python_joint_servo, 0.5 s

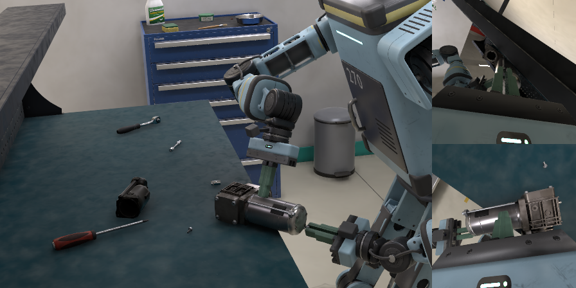R joints 81 11 -90 113 -138 81 55, 372 83 85, 31 31 -90, 72 -69 2, 0. L joints -15 36 -27 109 -5 28 36, 271 135 0, 71 -70 1, 66 66 -36, 7. Torso joints 468. Base. Camera 655 1385 697, -13 -93 -34, -99 15 -5
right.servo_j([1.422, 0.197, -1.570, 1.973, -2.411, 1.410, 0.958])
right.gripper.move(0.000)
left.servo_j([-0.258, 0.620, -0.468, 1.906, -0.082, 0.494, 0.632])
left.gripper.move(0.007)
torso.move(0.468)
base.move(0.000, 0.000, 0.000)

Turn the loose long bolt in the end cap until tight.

right.servo_j([1.411, 0.194, -1.581, 1.951, -2.415, 1.397, 0.951])
left.servo_j([-0.213, 0.688, -0.561, 1.910, 0.134, 0.499, 0.957])
left.gripper.move(0.022)
